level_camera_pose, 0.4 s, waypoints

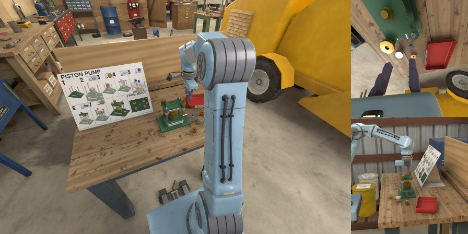R 62 392 600, 0 100 1, -24 0 97, 38. Base. Camera 572, 0 69 73, 100 0 0
R516598400500600501476500597038 B500500500

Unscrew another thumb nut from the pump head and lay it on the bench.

R504596397500600501550500587038
